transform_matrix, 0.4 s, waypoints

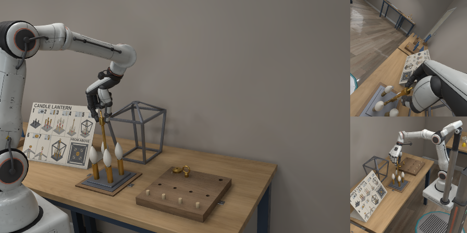R 531 175 258, 0 1 -100, -18 98 1, 14, tips 20 41 177, 25 88 178, 10 64 99, -14 59 88, -31 58 79. Base. Camera -231 -965 680, 69 65 -31, 67 -74 -6
matrix: -0.984 -0.178 0.000 0.531 -0.178 0.984 0.006 0.175 -0.001 0.006 -1.000 0.258; gripper: 0.014; thumb: 0.020 0.041 0.177; index: 0.025 0.088 0.178; middle: 0.010 0.064 0.099; ring: -0.014 0.059 0.088; little: -0.031 0.058 0.079
base: 0.000 0.000 0.000

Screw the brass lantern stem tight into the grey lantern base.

matrix: -0.984 -0.178 0.000 0.531 -0.178 0.984 0.007 0.175 -0.001 0.006 -1.000 0.258; gripper: 0.000; thumb: 0.008 0.054 0.176; index: 0.038 0.075 0.178; middle: 0.009 0.064 0.099; ring: -0.014 0.059 0.087; little: -0.030 0.058 0.079
